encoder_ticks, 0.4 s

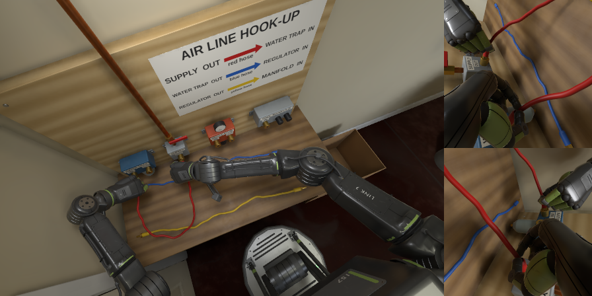R joints 78 -7 -84 58 51 -46 -23, 607 181 128, 62 -12 -77, 13 99 -6, 0, tips 18 36 105, 19 53 107, 7 45 62, -10 43 56, -22 42 51. L joints 66 34 -25 40 75 -89 -119, 637 372 127, 50 3 -86, 15 98 12, 0, tips 19 -35 106, 19 -52 108, 7 -45 63, -10 -43 56, -22 -42 51. Torso joints 454. Base. Camera 287 105 854, 40 -12 -91, -49 -86 -11
2932,1964,1095,2707,2627,1525,1792,0,18,36,105,19,53,107,7,45,62,-10,43,56,-22,42,51,2797,2435,1764,2505,2903,1033,699,0,19,-35,106,19,-52,108,7,-45,63,-10,-43,56,-22,-42,51,454,0,0,2048

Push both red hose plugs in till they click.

2940,1977,1078,2757,2604,1505,1847,0,20,55,95,23,35,95,7,45,63,-11,43,56,-21,41,51,2754,2465,1782,2590,2921,1021,733,0,20,-56,94,23,-34,94,7,-45,63,-11,-43,56,-21,-41,51,453,1,0,2047
